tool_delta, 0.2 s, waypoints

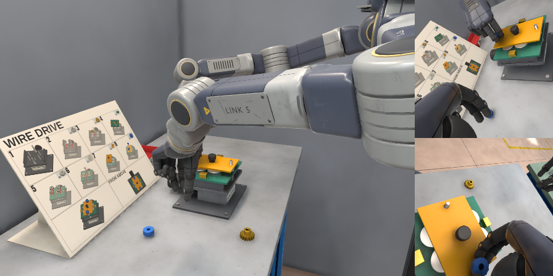R -40 346 869, -4 97 22, 14 23 -96, 19, tips 14 29 124, 25 63 126, 6 64 125, -10 43 56, -22 42 51. L -51 315 583, 0 100 0, 41 0 -91, 31, tips 15 -24 125, 24 -70 125, 6 -70 125, -10 -40 66, -22 -39 59. Base. Camera 486, 0 33 94, 100 0 0

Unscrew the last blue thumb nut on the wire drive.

R501500500500488445485t502522492i498488496m499489496r500499500l501500500 L500500500500500500501t500500500i500500500m500500500r500500499l500500499 B500500500
